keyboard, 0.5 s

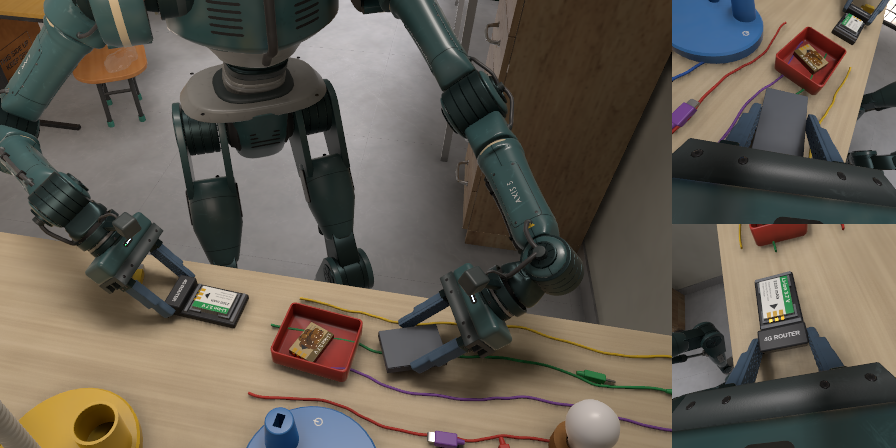R -240 658 519, 64 75 -17, -25 0 -97, 59. L 113 642 421, -76 64 -12, -15 0 99, 59. Base. Camera 676, 0 70 71, 100 -1 0

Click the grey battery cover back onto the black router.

R> x15 L> a98 r54 w30 e10 x14
